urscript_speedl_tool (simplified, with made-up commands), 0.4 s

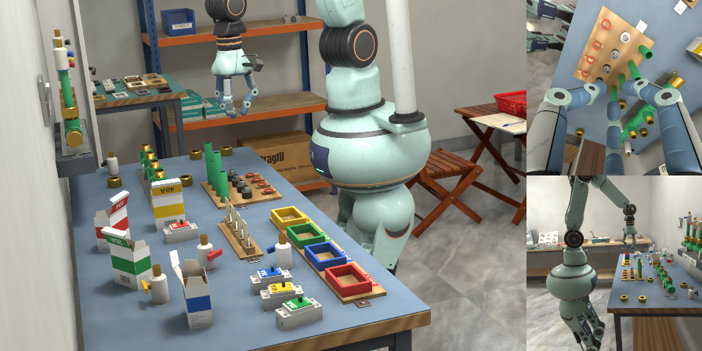R -96 361 1656, 0 100 0, -96 0 -29, 22, tips 0 -19 147, 17 9 147, -17 9 147. Base. Camera 574, -2 30 95, 100 8 0

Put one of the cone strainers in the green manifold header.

speedl(in_tool([0.080, 0.007, 0.144, 0.00, 0.00, 0.00]), a=5)
rq_move(215)
set_thumb([0.000, 0.000, 0.000])
set_index([0.000, 0.000, 0.000])
set_middle([0.000, 0.000, 0.000])
set_base([0.000, 0.000, 0.000])
